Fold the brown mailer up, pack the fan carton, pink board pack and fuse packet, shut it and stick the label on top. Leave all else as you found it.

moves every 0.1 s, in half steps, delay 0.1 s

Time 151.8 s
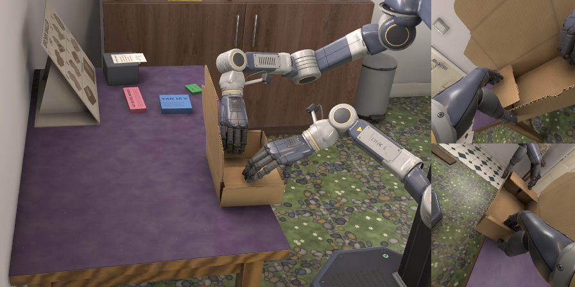C530 R534708607500600500513500401021t516539622i521574625m504575624r487575621l472576609e587674676 L550697554469595501592530524095t515508624i521398625m503398625r488398621l472399604e639675500

Ri499486497
Rl500499500
Rl500499500
hold
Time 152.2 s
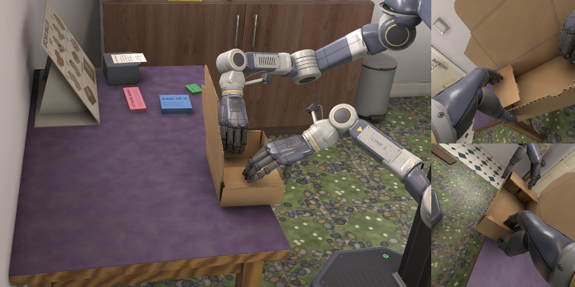C530 R534708607500600500513500401019t516539622i521573625m504574624r487574621l473575609e587674676 L550697554469595500592529525095t515508624i521398625m504398625r488398621l472399604e639675500

Rt502522490i500487497l500499500
Ri500487497l500499500
hold
Rm500496499r500498500l500499500
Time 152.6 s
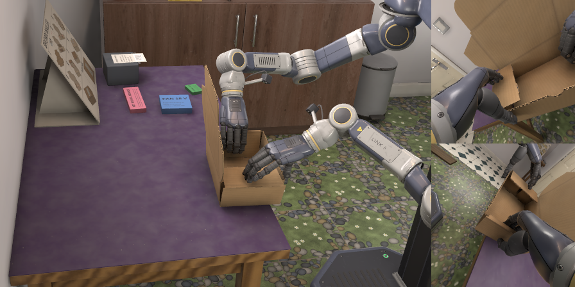C530 R534708608500600500513500401017t516540622i521572625m504573624r487573621l473574609e587674676 L550697554469595500592529525095t515508624i521398625m504398625r488398621l472399604e639675500

Rt502521491l500499500
Rr500498500
Rr500497500l500499500
hold
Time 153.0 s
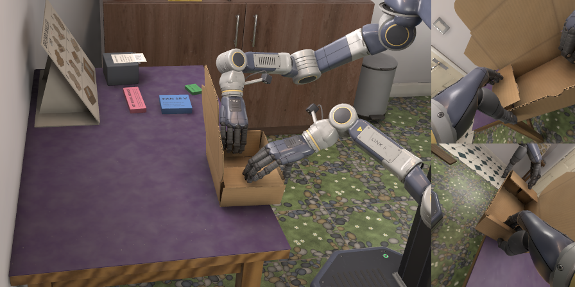C530 R534708608500600500513500401016t516541622i521571625m504572624r487572621l473573609e587674676 L550697554469595500592529525095t515508624i521398625m504398625r488398621l472399604e639675500

Rl500499500
Rr500497499l500499500 Lm500522501
hold
Rl500499500
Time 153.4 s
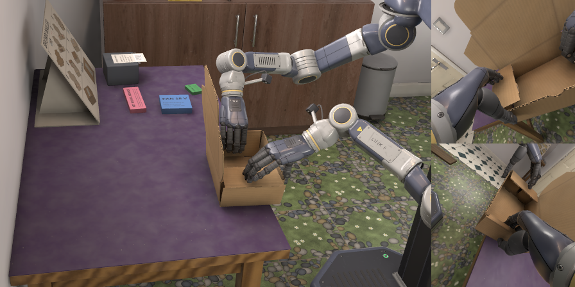C530 R534708608500600500513500401015t516541622i521570625m504572624r487571621l473572609e587674676 L550697554469595500592529525095t515508624i521398625m504398625r488398621l472399604e639675500

Rl500499500
Rt502522490i500488497m500496499
R502498492l500499500
Rl500499500
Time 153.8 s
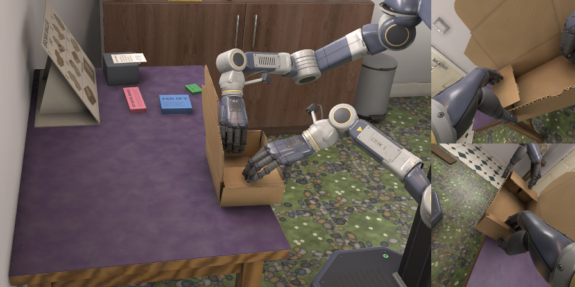C530 R534708608500600500513500401014t516541622i521569625m504571624r487571621l473571609e587674676 L550697554469595500592529525095t515508624i521398625m504398625r488398621l472399604e639675500

hold
Rl500499500
hold
hold
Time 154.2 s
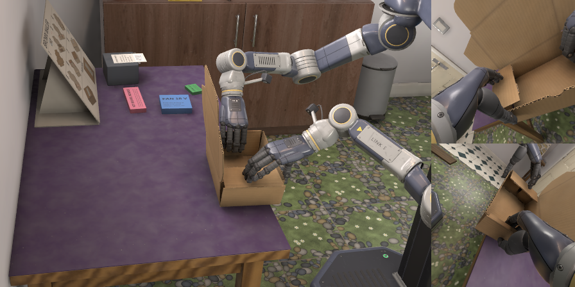C530 R534708608500600501513501401012t516542622i521568624m504570624r487570621l473571609e587674676 L550697554469595500592529525095t515508624i521398625m504398625r488398621l472399604e639675500

hold
Rr501498500
hold
R502498490
Rr500498500 Lm500521502
hold
R502498492
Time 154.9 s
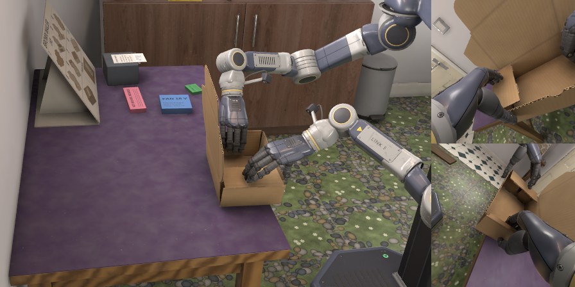C530 R534707608500600501513501401012t516542622i521568624m504570624r488569621l473570609e587674676 L550697554469595500592529525095t515508624i521398625m504398625r488398621l472399604e639675500

Rr500497499
Rt502520490
hold
hold
Lm501521501
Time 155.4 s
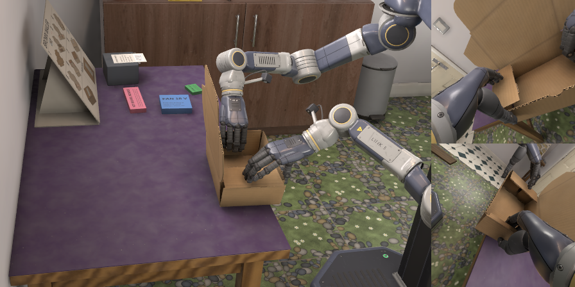C530 R534707608500600501513501401011t516542622i521567624m504569624r488569621l473570609e587674676 L550697554469595500592529525095t515508624i521398625m503398625r488398621l472399604e639675500

hold
hold
Ri499491498
Lm501521502
hold
R502498490m501498500
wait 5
Lm500521502
hold
Rt501519491
hold
hold
R501498494
R501500496
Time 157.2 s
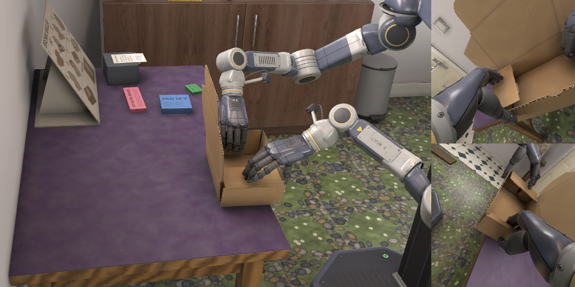C530 R534707608500600501513501401011t515543622i521567625m505569624r488569621l473570609e587674676 L550697554470595500592529525095t515508624i521398625m504398625r488398621l472399604e639675500

R501506496t502521490i500489497m500497499l500498500
R501514494502500500500t502521491m500496499
R501518494504498501500
R502518492506498501500l500498500
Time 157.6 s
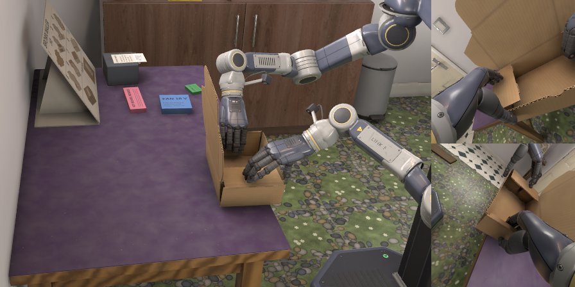C530 R534709609500600501513501401008t516544622i521566624m505567624r488568621l473569609e588674676 L550697554470595500592529525095t515508624i521398625m504398625r488398621l472399604e639675500

R502524492r500498500
R502528492506498499500
R501528494t503522489i499489497m500497499
Rr500498500l499500500 Lm500523501
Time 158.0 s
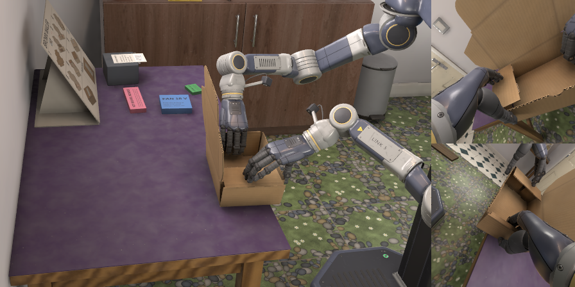C530 R534710609499600504514504401007t515544622i521565624m505567623r488567621l473567609e587674676 L550697554470595500592529525095t515508624i521398625m504397625r488398621l472399604e639675500

hold
Ri500490497r500498500l500501500
R502512492t503516493i500492498
R501504494t501506498i500497500m500499500r500499500
R501496496t500499500i500501500m500501500r500502500
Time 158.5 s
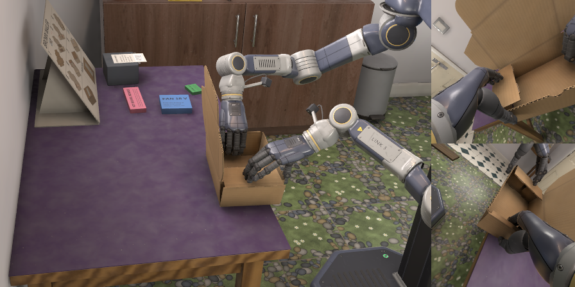C530 R534711609499600505514505401005t515545621i521564624m505566623r488566621l473568609e587674676 L550697554469595500592529525095t515508624i521398625m505398625r488398621l472399604e639675500

R501494496t500498500i500503500m500503500r500503500l500502500
Rt500498500m500503500r500503500
Rm500501500r500500499 Lm499522501
R500500500i500499500m500498500r500497500 Lm499522501
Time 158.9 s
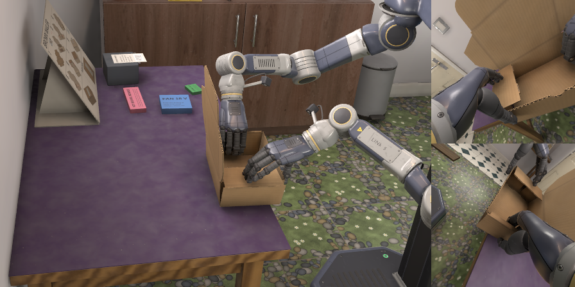C530 R534710608499600505514505401012t515541622i521567624m505568623r488568621l473569609e587673675 L550697554469595501592530525095t515508624i521398625m505398625r488398621l472399604e639675500

Rt500501499i500496500m500496500 Lm499522502
Ri500496500m500495500 Lm499522502
hold
Ri500498499 Lm499522502
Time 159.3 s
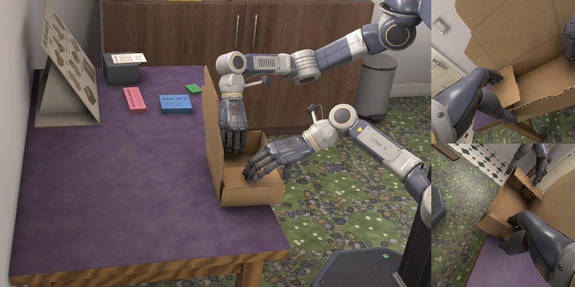C530 R534710608499600505514505401009t515541622i521565624m505565623r488566621l473570609e587673675 L550697554469595501592529525095t515508624i521398625m504398625r488398621l472399604e639675500

Ri500498499
R500502502 Lm499522502
Rt500502500m500498499
Ri499497500
Rt500501500
hold
Ri500497499m500497499
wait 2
Ri500496499
hold
Rt500501499
R500500502i501496498m500497498
hold
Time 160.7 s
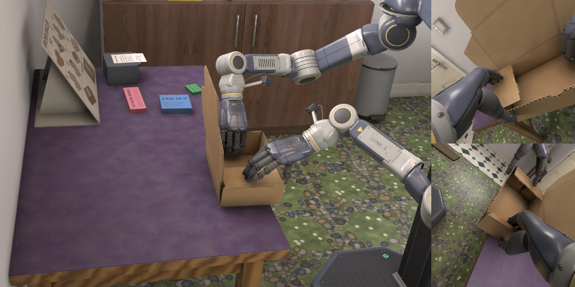C530 R534710608499600505514505401007t515541622i520563624m505564623r488566621l473570609e587673675 L550697554469595501592530524095t515508624i521398625m504398625r488398621l472399604e639675500

Rm500497499
Rt500498500i500499499m500499499r500503500l500503500
R500500502t500483502i500506501m500506501r500507500l500507500
R500498502t500478502i500508501m500508501r500507500
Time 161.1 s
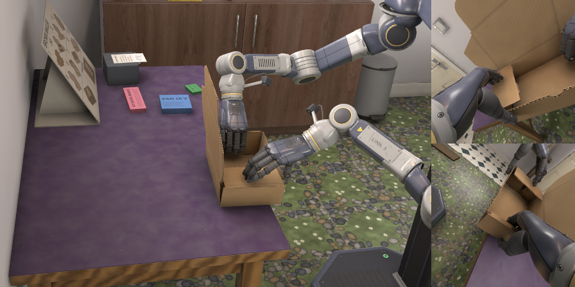C530 R534710608499600505514505401009t515540622i521564623m504564623r488567621l473571609e587673676 L550697554469595501592530524095t515508624i521398625m504398625r488398621l472399604e639675500

Rt500484502i500509501m500509502l499503500
R500498498i500505501m500505502r500502501
hold
hold
